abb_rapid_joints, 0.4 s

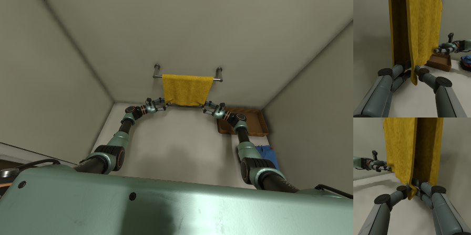R joints 22 9 52 102 -66 -16, 629 -121 182, 49 87 -6, 87 -50 0, 0, tips 0 -7 146, 12 4 148, -12 6 147. L joints 22 8 52 102 -65 -16, 631 112 181, 50 -86 -5, -86 -50 0, 0, tips 0 11 146, 12 -5 148, -12 -5 147. Torso joints 842. Base. Head 5 57. Camera 124 6 790, 54 5 -84, 9 -100 0
T_ROB_R: MoveAbsJ [22.0,9.2,52.1,102.4,-66.2,-15.5], vmax, fine, tool0;
T_ROB_R: g_MoveTo 0.0;
T_ROB_R: Set_thumb [0.0,-7.5,145.8];
T_ROB_R: Set_index [11.5,4.2,147.5];
T_ROB_R: Set_middle [-11.5,5.8,146.9];
T_ROB_L: MoveAbsJ [22.1,8.1,51.7,102.3,-65.2,-16.3], vmax, fine, tool0;
T_ROB_L: g_MoveTo 0.0;
T_ROB_L: Set_thumb [0.0,11.3,146.4];
T_ROB_L: Set_index [11.5,-5.2,147.8];
T_ROB_L: Set_middle [-11.5,-5.5,146.9];
Set_torso [841.9];
Set_base [0.0,0.0,0.0];
Set_head [5.0,57.0];

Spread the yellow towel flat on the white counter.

T_ROB_R: Set_thumb [0.0,24.0,124.9];
T_ROB_R: Set_index [11.5,-21.2,132.5];
T_ROB_R: Set_middle [-11.5,-18.5,132.9];
T_ROB_L: Set_thumb [0.0,-21.8,125.7];
T_ROB_L: Set_index [11.5,20.9,132.1];
T_ROB_L: Set_middle [-11.5,18.8,132.3];
